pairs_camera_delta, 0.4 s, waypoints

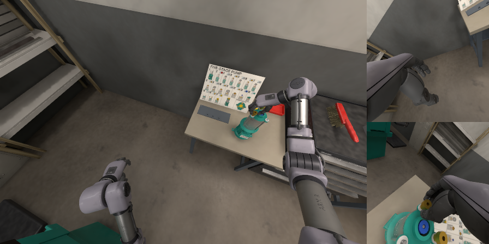R 415 -53 704, 1 49 87, -96 -23 13, 23, tips 15 27 125, 22 66 126, 5 65 126, -11 40 66, -27 38 60. L -286 251 615, -5 51 86, 12 86 -50, 60, tips 15 -10 125, 24 -84 126, 5 -84 125, -14 -85 122, -36 -84 109. Base. Camera 1643, 0 -49 -87

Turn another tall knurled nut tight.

R: position x=-1 y=+1 z=-1 rotation rx=-0.5 ry=+7.0 rz=+12.6 grip=-21 thumb thumb_x=+3 thumb_y=+26 thumb_z=-9 index index_x=-1 index_y=-13 index_z=-4 middle middle_x=+0 middle_y=-12 middle_z=-6 ring ring_x=+0 ring_y=+0 ring_z=-3 little little_x=+0 little_y=+0 little_z=-3 | L: position x=+0 y=+0 z=+0 rotation rx=+0.0 ry=+0.1 rz=+0.0 grip=+1 thumb thumb_x=+0 thumb_y=+0 thumb_z=+0 index index_x=+0 index_y=+0 index_z=+0 ring ring_x=+0 ring_y=+0 ring_z=+0 little little_x=+0 little_y=+0 little_z=+0 | base forward=+0 left=+0 turn_left=+0.0
